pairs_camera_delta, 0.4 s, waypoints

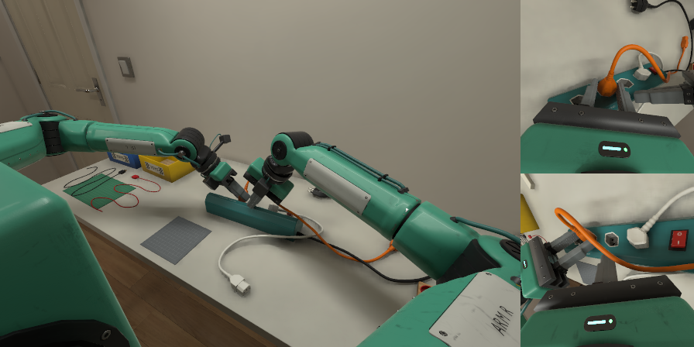R -21 78 666, -43 63 65, 77 63 -10, 0. L -53 63 727, 64 66 40, 50 4 -87, 35. Camera 468, -3 -87 -50

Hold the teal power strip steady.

R: position x=+1 y=+17 z=+10 rotation rx=-1.5 ry=+1.4 rz=-1.0 | L: position x=+0 y=+2 z=+2 rotation rx=-0.6 ry=+0.0 rz=+0.6 grip=+15
